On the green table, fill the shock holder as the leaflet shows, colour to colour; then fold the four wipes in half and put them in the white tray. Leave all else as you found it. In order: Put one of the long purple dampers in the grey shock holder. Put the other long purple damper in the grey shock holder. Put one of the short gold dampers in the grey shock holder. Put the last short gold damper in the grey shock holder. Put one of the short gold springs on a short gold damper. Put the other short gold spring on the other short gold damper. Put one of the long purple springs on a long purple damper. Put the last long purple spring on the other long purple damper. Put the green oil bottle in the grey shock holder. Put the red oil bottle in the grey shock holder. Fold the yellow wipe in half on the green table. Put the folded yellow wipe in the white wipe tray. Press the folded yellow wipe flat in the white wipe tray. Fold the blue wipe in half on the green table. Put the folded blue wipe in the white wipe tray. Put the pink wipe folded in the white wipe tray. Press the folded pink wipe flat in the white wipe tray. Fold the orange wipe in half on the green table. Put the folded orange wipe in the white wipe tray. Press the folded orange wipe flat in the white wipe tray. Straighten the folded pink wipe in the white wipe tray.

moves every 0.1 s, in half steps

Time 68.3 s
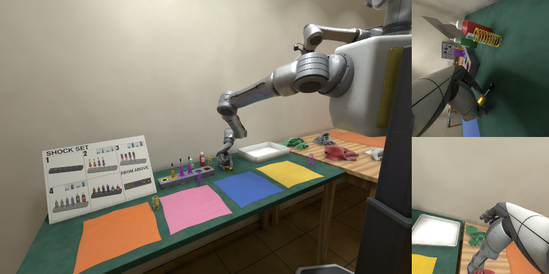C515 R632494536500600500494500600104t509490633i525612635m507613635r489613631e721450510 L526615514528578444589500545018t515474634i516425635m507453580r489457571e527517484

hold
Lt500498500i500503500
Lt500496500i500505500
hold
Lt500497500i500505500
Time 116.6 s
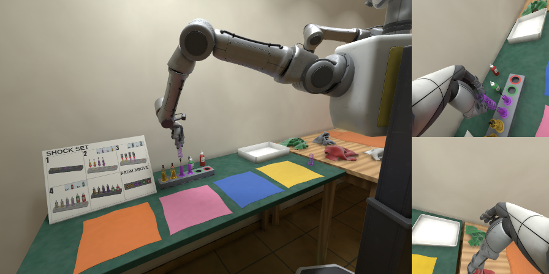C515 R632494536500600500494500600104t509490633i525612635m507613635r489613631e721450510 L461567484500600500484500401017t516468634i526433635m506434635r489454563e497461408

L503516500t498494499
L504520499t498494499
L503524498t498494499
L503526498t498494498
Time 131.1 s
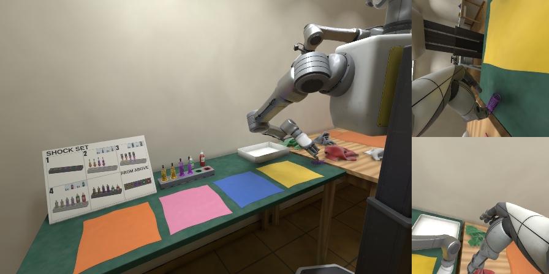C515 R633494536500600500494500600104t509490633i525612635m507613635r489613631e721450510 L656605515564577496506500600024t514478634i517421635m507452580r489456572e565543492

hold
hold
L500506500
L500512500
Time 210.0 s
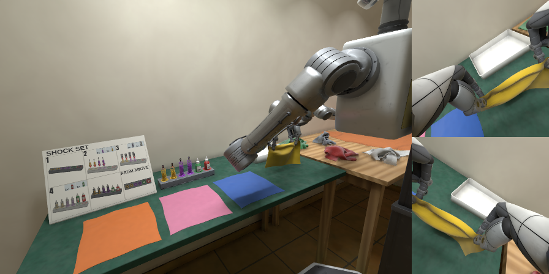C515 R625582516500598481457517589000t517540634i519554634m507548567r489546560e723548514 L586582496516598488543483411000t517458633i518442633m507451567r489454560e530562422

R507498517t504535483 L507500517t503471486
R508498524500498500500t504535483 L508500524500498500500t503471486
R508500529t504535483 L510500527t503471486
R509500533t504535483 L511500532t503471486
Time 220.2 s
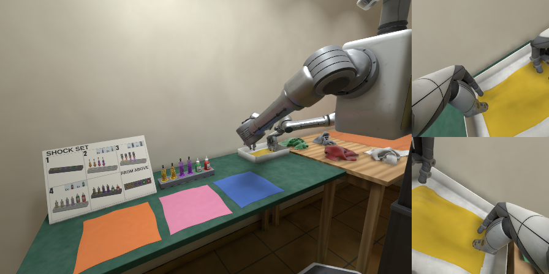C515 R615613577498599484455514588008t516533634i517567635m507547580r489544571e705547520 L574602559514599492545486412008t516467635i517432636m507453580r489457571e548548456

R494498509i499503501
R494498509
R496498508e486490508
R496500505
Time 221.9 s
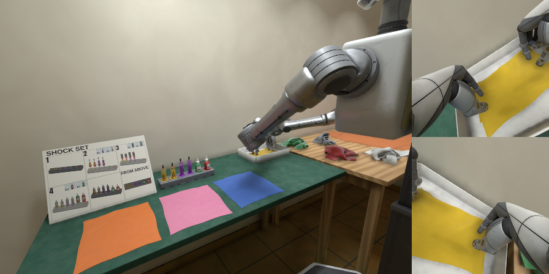C515 R614613580498599484455513589008t516533634i516567636m507547580r489544571e703545522 L578609554514599492545486412008t516467635i517432636m507453580r489457571e549553452

L501514494
Ri499504500 L501512494
L499510496
L500508497
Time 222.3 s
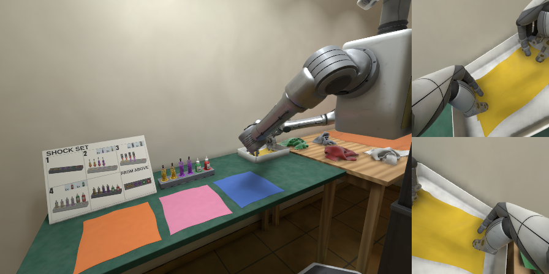C515 R614613580498599484455513589008t516533634i516567635m507547580r489544571e703545522 L578612553514599492545486412008t516467635i517432636m507453580r489457571e550555451

Ri499504501
hold
L498500497
hold
L499500498
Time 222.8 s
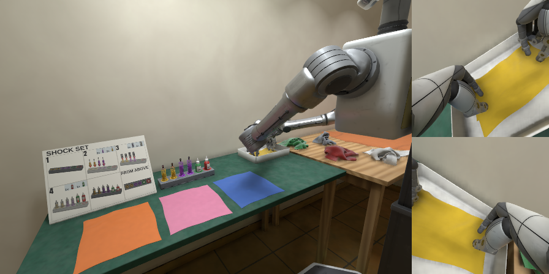C515 R614613580498599484455513589008t516533634i516568635m507548580r489544571e703545522 L578613553514599492545486412008t516467635i517433635m507453580r489457571e550555451

R500498500 L498500501
L496500505
R503500500 L497500510
R503500500 L497498510
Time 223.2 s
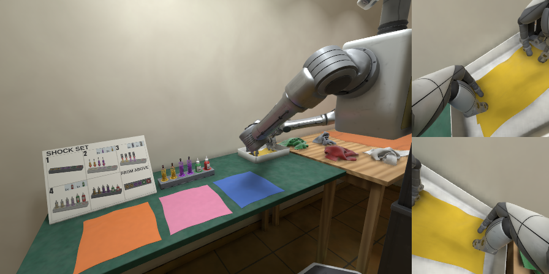C515 R614613581498599484455513588009t516533634i516568636m507548580r489544571e703545522 L577613555514599491545486412007t516467635i517435635m507453580r489457571e551554452

R503500500 L497498510i499496501
R503500500 L498498511
R503500500 L497498512
R504500502 L495500511i499496501
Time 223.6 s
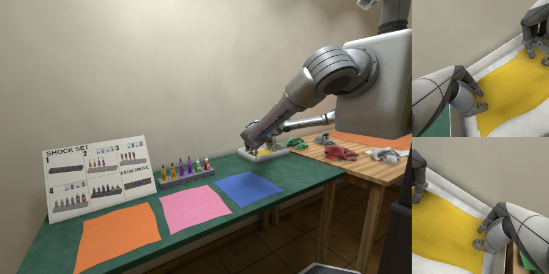C515 R614613581498599484455513588009t516533634i516568636m507548580r489544571e703545522 L577613558514599492545486412007t516467635i517434635m507453580r489457571e552553454

L497500510
R503500500i500502501 L496498508i499495501
R503500500i500502500 L496500508
L498500507
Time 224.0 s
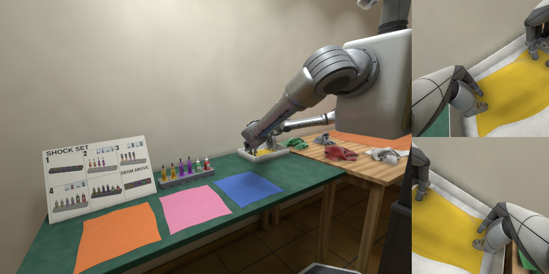C515 R615613582498599484455513588009t516533634i517568636m507547580r489544571e703545522 L576613560514599492545486412007t516467635i517434635m507453580r489457571e553551456

Li499495501
hold
Ri499502501
hold
R502498499t500498500i499504501 L500498497t500501500i499494501
R502490499t499495500i499509500 L499490498t499504499i498490500e495490506
R500480497t499491500i499513500 L498480497t499508500i499486500
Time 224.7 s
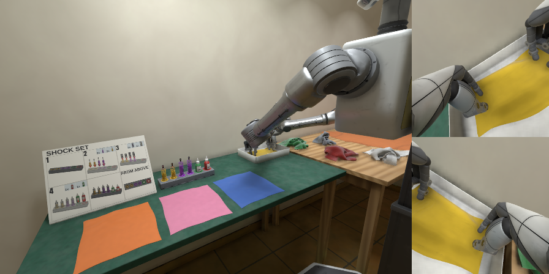C515 R615612582498599484455514588012t515531634i516571636m507547580r489544571e704544522 L576612560514599492545486412011t516468634i516428636m507453580r489457571e553551457

R496468495t498489499i499513499 L499470496t499510499i500488499
R497460492t498489500i500509500 L500464490t498511500
R499454486t498489500i500508500 L499456486t498511500i500494500
R501452477t499491500 L500452480t498510500i500494500
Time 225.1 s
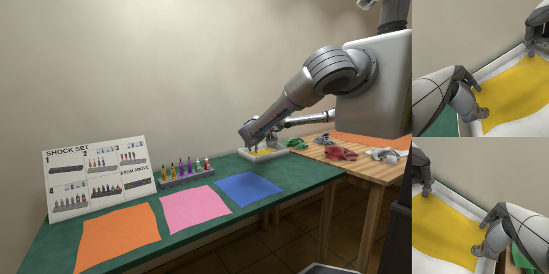C515 R615604581498599484456513589032t513518634i516585636m507547580r489544571e706542523 L576605559514599492545486412029t514480634i516416635m507453580r489457571e550549456

R500454466 L501450467t499507500
R499456451 L500454453
R498460437502500499500 L498460440501500502500
R494468428503500500500 L496468431e461512459
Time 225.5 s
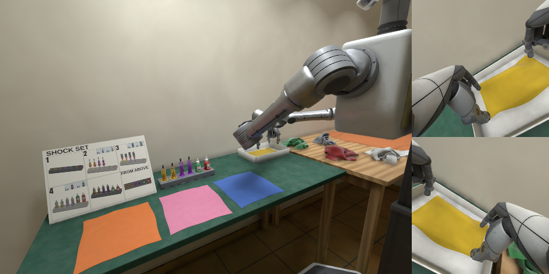C515 R615595571498599485456513589039t512513634i516588636m507547580r489544571e711541523 L576595550513599493545488412038t512487634i516411635m507453580r489457571e542551450

R489480421 L489484424503502500500e458514449
R481492420501498502500 L482496421e459518441
R473498418 L474500420500500500500
R469500421503500500500 L469500421500500500500
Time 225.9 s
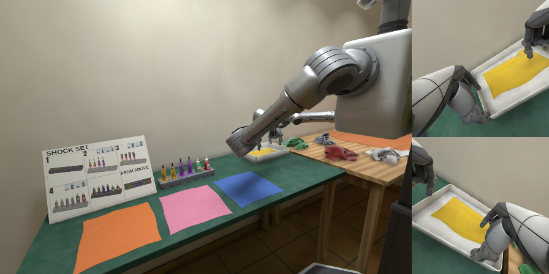C515 R611593554497599487455510589039t512513634i516588636m507547580r489544571e712545520 L572593534513599495545490411039t512487634i516411635m507453580r489457571e533555437

R465500422e471524491 L466500423501500502500
R463500423e466522490 L462500424501500502500
R462500424501500502500e461526487 L460500425501500502500
R459500423e457528485 L459500426
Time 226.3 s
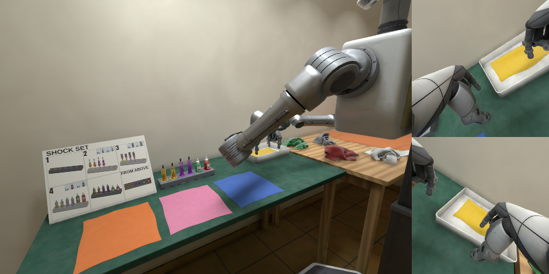C515 R603593538496599489455508589039t512513634i516588636m507547580r489544571e705551517 L564593517512599497545492411039t512487634i516411635m507453580r489457571e524558421

R459500426503500500500e452526485 L459502426501500502500
R457498427 L459500426
R457498427503498500500 L459500426503500500500
R457500427 L458500429
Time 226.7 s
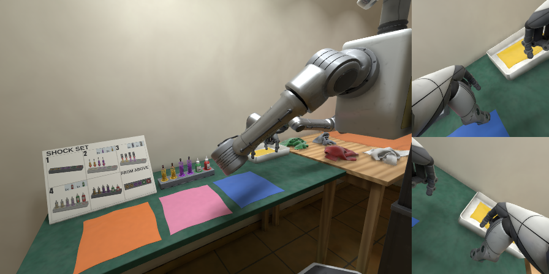C515 R593593522495599491455506589039t512513634i516588636m507547580r489544571e695557513 L554593502511599499545494411039t512487634i516411635m507453580r489457571e517557403

R459500426502500503500 L460500428501500502500e468478422
R460498428 L460498428501500502500
R461498427503500500500e443516477 L463498428501500502500
R461500427503500500500e442514475 L463500428501500502500
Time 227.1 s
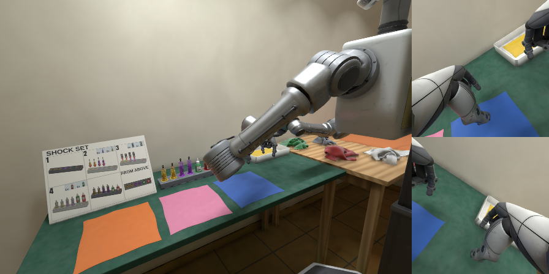C515 R584593506494600493455504589039t512513634i516588636m507547580r489544571e683562507 L545593486510600500545496411039t512487634i516411635m507453580r489457571e511552384

R464504427504500502500e446516470 L464504427504500502500
R464508427 L466510426
R466512426504500502500 L466514426504500502500
R467518428 L465518429
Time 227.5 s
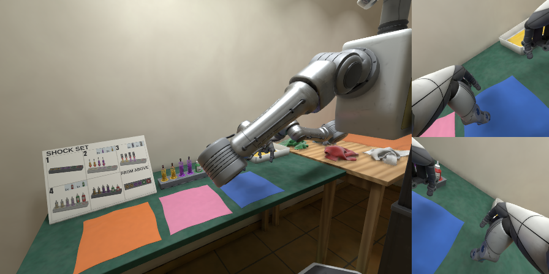C515 R575595490493600496455501589039t512513634i516588636m507547580r489544571e671566500 L536595470509600503545499411039t512487634i516411635m507453580r489457571e509544364

R468524432502498503500 L467522435501500502500
R471526440e462510466 L471526440502500503500
R474528447501500502500e465506469 L475528446
R477528455e470508470 L477528455
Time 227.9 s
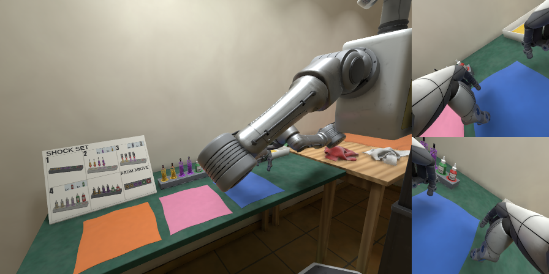C515 R568601477492600497455499589039t512513634i516588636m507547580r489544571e662569491 L529601457507600505545501411039t512487634i516411635m507453580r489457571e510537348

R480530463501500502500e477508472 L481530464
R486530473 L484532472
R490530483 L490530483
R495528489 L495528489
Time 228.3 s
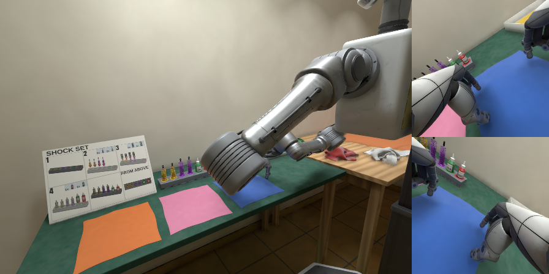C515 R563608471492600498455498589039t512513634i516588636m507547580r489544571e659571486 L525608451507600505545501411039t512487634i516411635m507453580r489457571e513536342

R498522494 L497522492
R499514496 L499514496
R500506497 L502506496
hold
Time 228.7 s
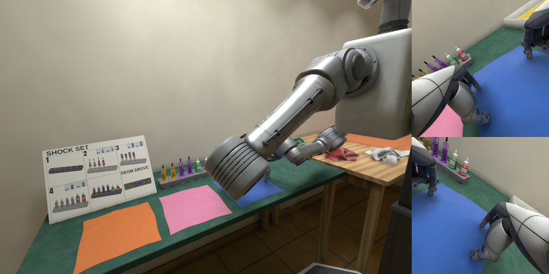C515 R563612470492600498455498589039t512513634i516588636m507547580r489544571e659572485 L524612450507600505545501411039t512487634i516411635m507453580r489457571e514538341

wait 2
R502498499
hold
L504498502
hold
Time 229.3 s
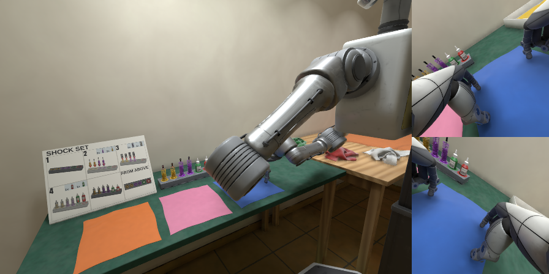C515 R563612470491600498455498589039t512513634i516588636m507547580r489544571e659572484 L525612450507600505545501411039t512487634i516411635m507453580r489457571e514538342

hold
hold
R504502499 L502502499
R504508499 L502506499
R504512499 L502510499e501504502
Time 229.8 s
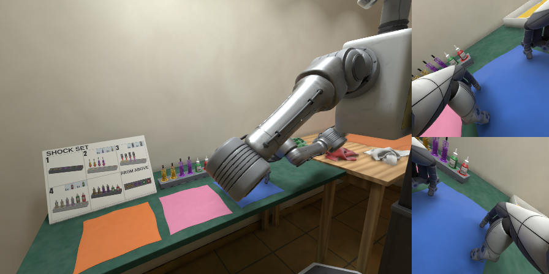C515 R563613470491600498455498589039t512513634i516588636m507547580r489544571e659572484 L525613450507600505545501411039t512487634i516411635m507453580r489457571e515539342

R503510500 L502510499e501504502
R502508499 L502508499e501504502
R503506498 L502506499e501504502
Le500502500
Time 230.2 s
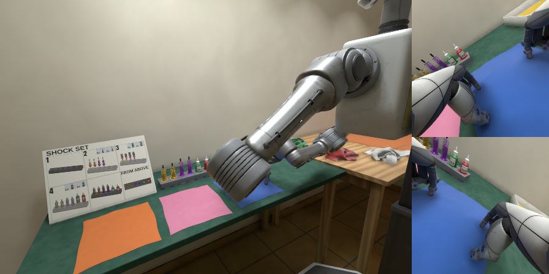C515 R563614470491600498455498589038t513514634i516588636m507547580r489544571e660572484 L525615450507600505545501411039t512487634i516411635m507453580r489457571e515539342

hold
R503504500
L503502500503500500500
hold
hold
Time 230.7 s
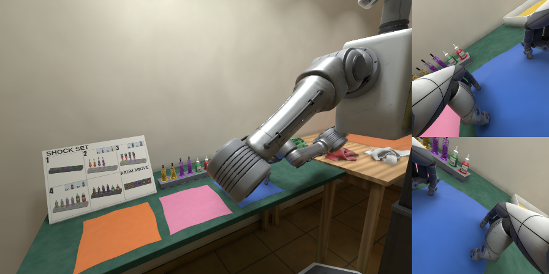C515 R563614470492600497455499589038t513514634i516588636m507547580r489544571e660572484 L525615450507600505545501411039t512487634i516411635m507453580r489457571e515539342

Rt500502500i500498500 Lt500497500i500502500
Rt501505500i501495500 Lt501494500i500505500
hold
Rt500504501i500495500 Lt500496500i500505500
Rt501503500i500495500 Lt500497500i500505500
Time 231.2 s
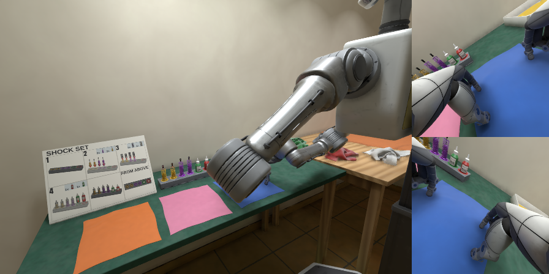C515 R563614469492600497455499589035t513515634i516584636m507547580r489544571e660572484 L525615450507600505545501411036t513486634i516416635m507453580r489457571e515539342

Ri500495500 Li500505500
Rt500498500i500494500 Lt500502500i501505500
Ri500494500 Li501505500
Ri500494500 Li500505500
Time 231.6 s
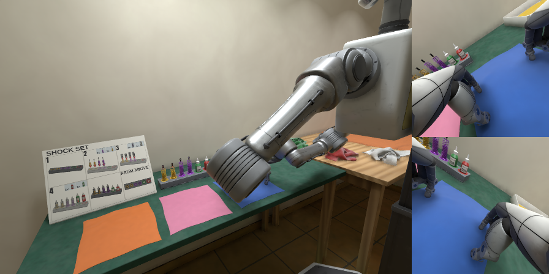C515 R563614470491600497455499589034t513514634i516579636m507547580r489544571e660572484 L525615450507600505545501411034t512487634i517422635m507453580r489457571e515539342

Ri500493500 Li500504500
R503504498i500492499 L503502498i500504500
Ri500491499 Li500505500
Rt501508500i501489498 Li500505500
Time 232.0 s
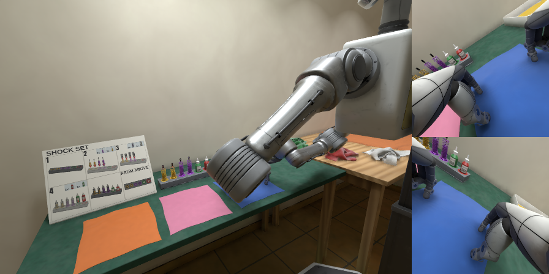C515 R563614470491600497455498589030t512513634i516571635m507547580r489544571e660572484 L525615450507600505545501411032t512488634i516426636m507453580r489457571e515539342

Rt502523497i503481494m500500497r500500498 Li500505500
Rt503536492i505471488r500500497 Li500506500
Rt504539490i505472487m500500496r500500497 Li500507500
Rt499494501i497514505m500500503r500500502 Li501508499
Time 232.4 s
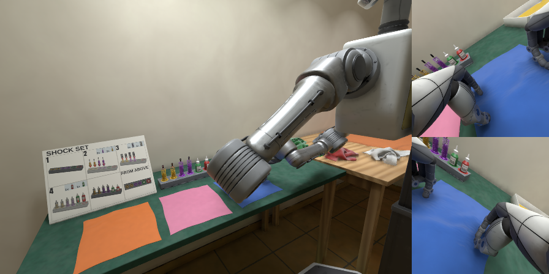C515 R563615470492600497455498589000t517538631i520548628m507547576r489544568e660572484 L524614450507600506545502411031t512489634i516429637m507453580r489457571e515540342

Rt498488504i496517508 Lt501491500i501510498
Rt498492503i497513507 Lt502476497i504522492m500500497r500499497
Lt504463493i506532486r500500497
Rt497483501i500497501 Lt504460490i506528485m500500496r500500497
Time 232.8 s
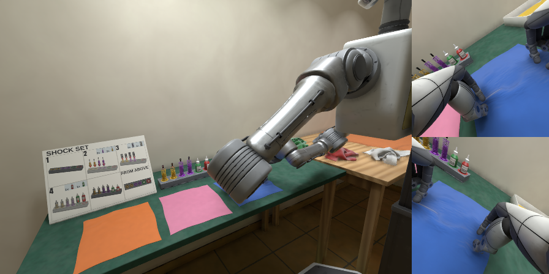C515 R563614470491600498455498589006t516533633i517563635m507547580r489544571e660572484 L525615450507600506545502411000t516467632i520453628m507453577r489456569e515539341

Ri500495500 Lt502474491i504518491m500500497r500500497
R503500500t498488501i501495500 Lt501477492i503517492m500500497r500500497
Rt500498500i501494499 L502498499t502476491i504518491m500500497r500500497
R503500498t501506500i501494499 Lt502474490i504519490m500500497r500499497
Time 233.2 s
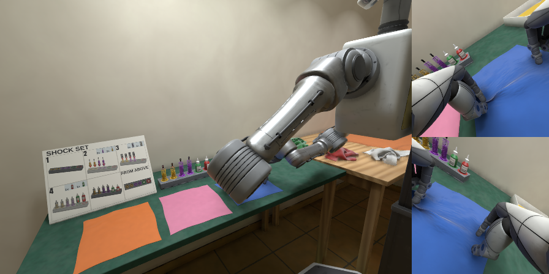C515 R563614470491600498455498589014t514522634i518557635m507547580r489544571e660572484 L525615450507600506545502411000t516467632i520454630m507453574r489456565e515540342

Rt501508500i500495499 Lt502473490i504520489m500500497r500499497
Lt502472490i504520489m500500497r500499497
Rt501507500i500497499 Lt503470488i505522488m500500497r500499497
Rt501508500 Lt503469488i505523487m500500497
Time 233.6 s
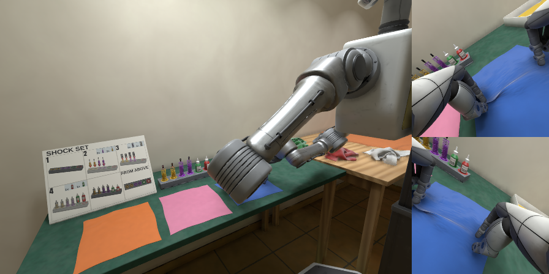C515 R563614469492600498455498589008t514526635i518553635m507547580r489544571e660572484 L525615450507600506545502411000t515469633i520456631m507453570r489455562e515540342

Rt501508500 Lt504467487i505524486m500499498r500499498
Rt500502499 Lt504466487i505524485m500499498r500499499
Lt504462486i505524484
Lt504462485
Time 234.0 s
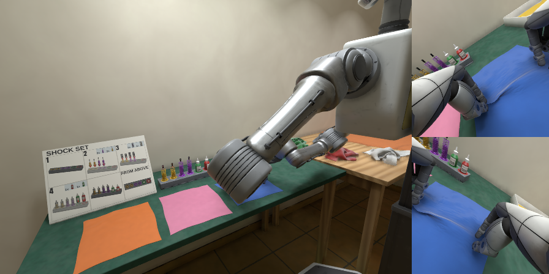C515 R563614470492600498455498589006t515528634i519552634m507547580r489544571e660572484 L525615450507600506545502411000t515470634i520457631m507452568r489454560e515540342

Rt500501500 Lt505461485
Rt501515497i501493497m500500498r500500499 Lt505462484
Rt503528492i504480490m500500496r500500497 Lt505462484
Rt504537486i506472483 Lt505462484
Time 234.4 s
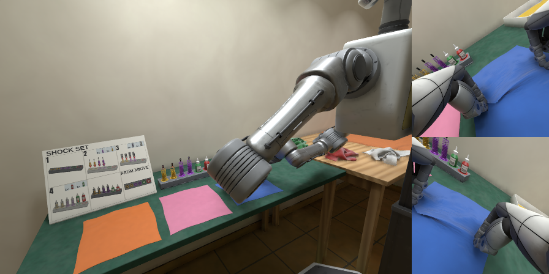C515 R563614470491600498455498589000t516537633i519548632m507547578r489544570e660572484 L525614450508600506545502411000t515469634i521460630m507452567r489454560e515539342

Rt503530487m500500497r500500497 Lt505461484
Rt503529487i505475485m500500497r500500497 Lt505461484
Rt500499502i499506503m500500504r500500503 Lt505461484
R500496500t500502502i499505502 Lt505461484
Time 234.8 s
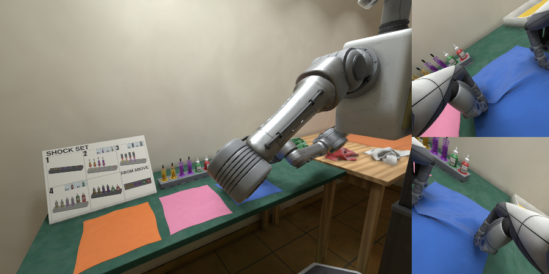C515 R563614470491600498455498589000t516537634i519550634m507547577r489544569e660572484 L525614450508600506545502411000t515469634i521460630m507452567r489454560e515539341

R500494503497500500500t500504501i499503501 Lt505461484
R500492503t501507500 Lt505461484
R501492504497500500500t501508499 Lt505461484
R500494503 Lt505461484
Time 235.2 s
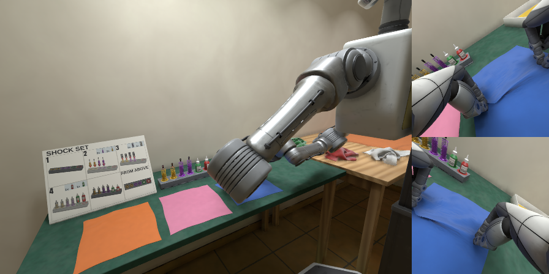C515 R563613470492600496455500589000t517539635i519551634m507547580r489544571e660572484 L525614450508600506545502411000t515469635i521460630m507452567r489454560e515539341

Rt501508499 Lt505461484
Rt501508499 Lt505461484
Rt501509499 Lt505461484
Rt502510499 Lt505461484
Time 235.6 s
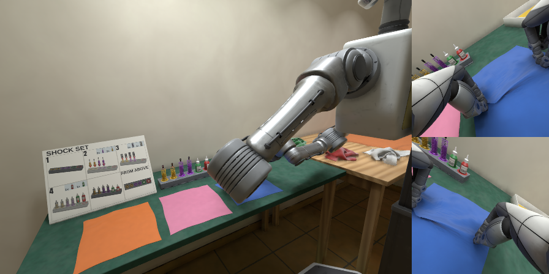C515 R562613470492600496455500589000t517541636i518553635m507547580r489544571e659572485 L525614450508600506545502411000t515468635i521460630m507452567r489454560e515539341

Rt502519493i502486494m500500498r500500499 Lt505461484
Rt504532486i505473486m500500496r500500497 Lt505461484
R503498500t506541479i508465479 Lt505461484
Rt505541479m500500497r500500497 Lt505461484
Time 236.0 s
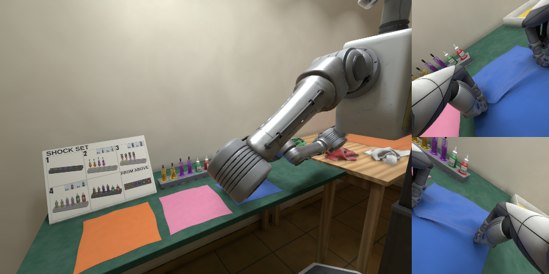C515 R563613471492600496455500589000t517542636i519551634m507547577r489544569e659572485 L525614450508600506545502411000t515468635i521460630m507452567r489454560e515539341

R503500500t505541480m500500497r500500497 Lt505461484
Rt505541480m500500497r500500497 Lt505461484
Rt505541480m500500497r500500497 Lt505461484
Rt505541480m500500497r500501497 Lt505461484
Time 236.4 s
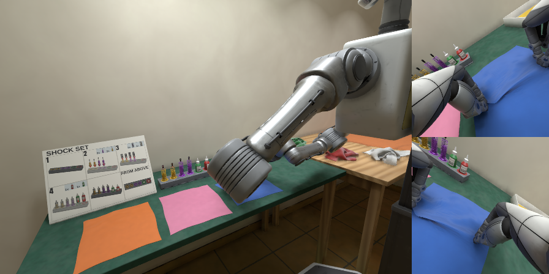C515 R563613471492600496455500589000t517542636i519550634m507548573r489544565e660572485 L525614450508600506545502411000t515468635i521460630m507452567r489454560e515539341

Rt505540480i507468480m500500497 Lt505461484
Rt502525489i503483491m500499500r500500501 Lt505461484
Rt498494498i499513501m500499505r500499505 Lt505461484
Rt496476499i497536502m500499508r500499506 Lt505461484
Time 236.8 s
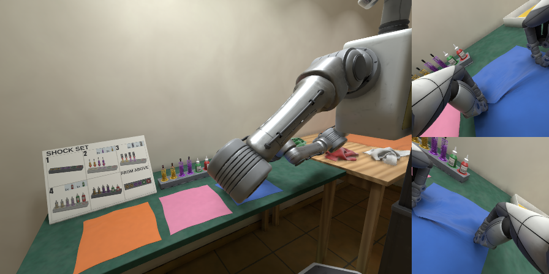C515 R563613471492600496455500589000t517541634i519555634m507546574r489544567e660572485 L525614450508600506545502411000t515468635i521460630m507452567r489454560e515539341

Rt496473500i497536501m500500507r500499506 Lt505461484
Rt496476500i498527500m500500502 Lt505461484
Rm500501502r500500502 Lt505461484
Lt505461484
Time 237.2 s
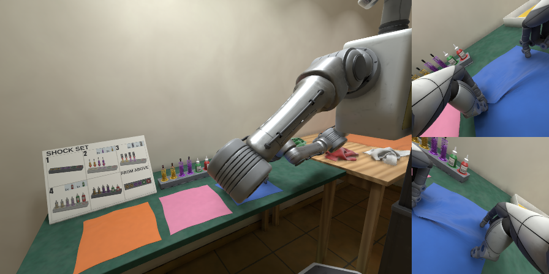C515 R563613471492600496455500589037t513514634i516589635m507547579r489543571e660572485 L525614450508600506545502411000t515468635i521460630m507452567r489454560e515539341

Lt505461484
Lt505462484
Lt505462484
Lt505461484
Lt505461484
Lt505461484
Lt505462484
Lt505462484
Lt505461484
Lt505461484
R502502499 Lt505461484
R502504499 Lt505462484
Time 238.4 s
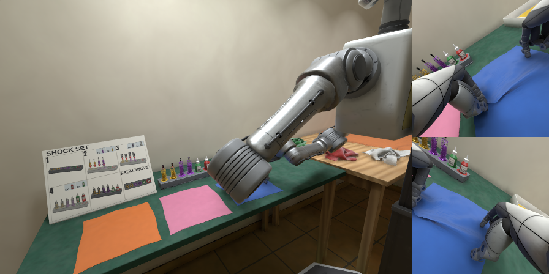C515 R563613471492600496455500589039t512513634i516589635m507547580r489543571e660572485 L525614450508600506545502411000t515468635i521460630m507452567r489454560e515539341

R500506500 Lt505462484
R500506500 Lt505461484
R502504499 Lt505461484
R502504499 Lt505461484
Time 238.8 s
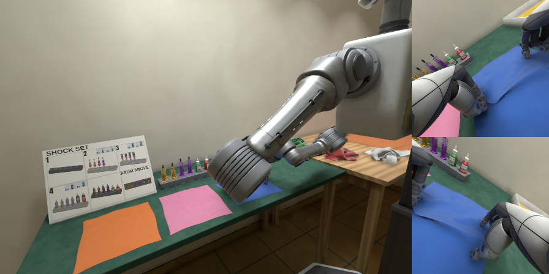C515 R562614471492600496455500589039t512513634i516589635m507547580r489543571e660572484 L525614450508600506545502411000t515468635i521460630m507452567r489454560e515539341

R502506499 Lt505462484
Ri500499500 Lt505462484
Rt500500499 Lt505462484
Lt505461484
Ri500498500 Lt505461484
Rt500503500i500495500 Lt505461484
Lt505462484
Lt505462484
Lt505461484
Lt505461484
Rt500500501i501498500 Lt505461484
Rt500510500i501488500m500500498r500500498 Lt505462484
